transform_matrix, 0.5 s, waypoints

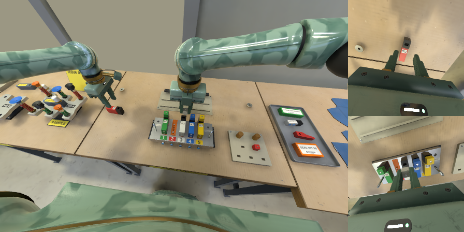R 443 1 135, -1 -1 -100, -1 -100 1, 19. L 485 350 92, -1 -1 -100, -100 3 1, 40. Base. Camera 157 10 496, 57 7 -82, 13 -99 0
right matrix: 1.000 -0.006 -0.011 0.443 -0.006 -1.000 -0.007 0.001 -0.011 0.007 -1.000 0.135; gripper: 0.019
left matrix: -0.025 -1.000 -0.010 0.485 -1.000 0.025 -0.006 0.350 0.006 0.009 -1.000 0.092; gripper: 0.040
base: 0.000 0.000 0.000

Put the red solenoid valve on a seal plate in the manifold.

right matrix: 1.000 -0.005 -0.004 0.446 -0.005 -1.000 -0.002 0.004 -0.004 0.002 -1.000 0.111; gripper: 0.000
left matrix: -0.077 -0.997 -0.003 0.487 -0.997 0.077 0.004 0.360 -0.004 0.003 -1.000 0.072
